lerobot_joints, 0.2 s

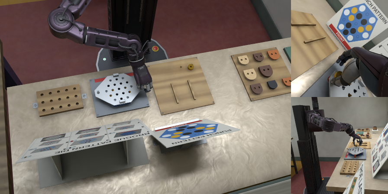R joints 77 51 -98 122 38 -63 71, 472 -119 867, 0 0 -100, 97 23 0, 40, tips 8 9 104, 20 62 105, 5 62 105, -8 34 55, -18 33 50. Torso joints 645. Base. Camera 965 -361 1908, -38 20 -90, 29 95 9
{"j1.pos": 76.5, "j2.pos": 51.2, "j3.pos": -97.6, "j4.pos": 121.5, "j5.pos": 37.8, "j6.pos": -63.4, "j7.pos": 71.0, "grip.pos": 50, "thumb_x.pos": 8.3, "thumb_y.pos": 8.9, "thumb_z.pos": 104.3, "index_x.pos": 19.5, "index_y.pos": 61.6, "index_z.pos": 104.9, "middle_x.pos": 5.2, "middle_y.pos": 61.8, "middle_z.pos": 104.8, "ring_x.pos": -8.5, "ring_y.pos": 34.0, "ring_z.pos": 55.2, "little_x.pos": -18.2, "little_y.pos": 32.9, "little_z.pos": 50.5, "t1.pos": 645.0, "forward.pos": 0.0, "left.pos": 0.0, "turn_left.pos": 0.0}

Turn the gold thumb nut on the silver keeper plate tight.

{"j1.pos": 75.4, "j2.pos": 55.0, "j3.pos": -98.5, "j4.pos": 129.2, "j5.pos": 34.2, "j6.pos": -66.1, "j7.pos": 74.6, "grip.pos": 38, "thumb_x.pos": 14.7, "thumb_y.pos": 18.2, "thumb_z.pos": 104.2, "index_x.pos": 19.4, "index_y.pos": 61.8, "index_z.pos": 104.8, "middle_x.pos": 5.2, "middle_y.pos": 61.8, "middle_z.pos": 104.8, "ring_x.pos": -8.5, "ring_y.pos": 34.0, "ring_z.pos": 54.5, "little_x.pos": -17.6, "little_y.pos": 32.6, "little_z.pos": 50.2, "t1.pos": 644.2, "forward.pos": 0.0, "left.pos": 0.1, "turn_left.pos": 0.0}
